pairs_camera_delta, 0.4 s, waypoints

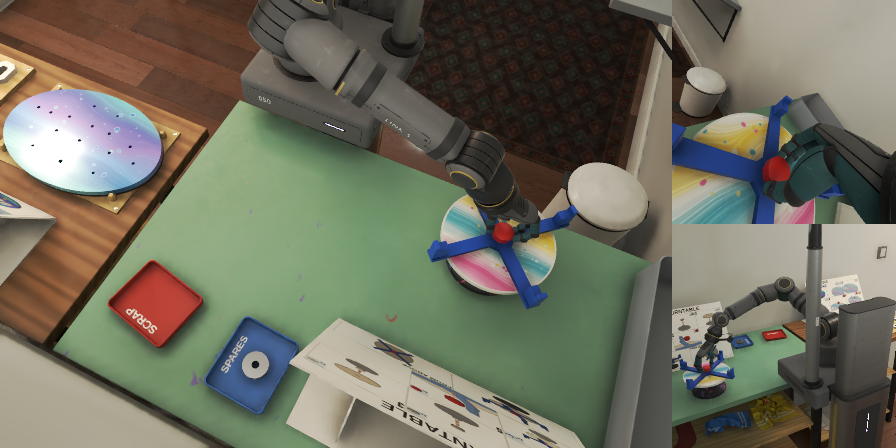R 286 11 842, -5 48 88, 98 18 -4, 28, tips 12 18 104, 18 59 105, 4 60 105. Base. Camera 851, 3 -47 -88

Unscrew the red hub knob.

position x=-1 y=+2 z=-3 rotation rx=+2.0 ry=-17.6 rz=-34.3 grip=-15 thumb thumb_x=+1 thumb_y=+24 thumb_z=-7 index index_x=-1 index_y=-16 index_z=-5 middle middle_x=+0 middle_y=-7 middle_z=-2 | base forward=+0 left=+0 turn_left=+0.0
